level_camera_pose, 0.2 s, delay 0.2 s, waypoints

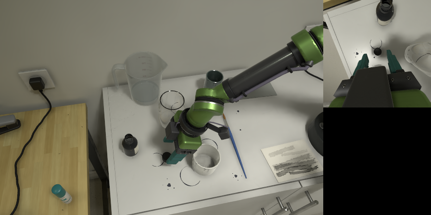R 36 611 300, -32 95 -4, -12 0 99, 55. Camera 667, 1 81 59, 100 -2 0
R509653325468595496488500599055

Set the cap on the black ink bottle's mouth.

R508655325468595496488500599051
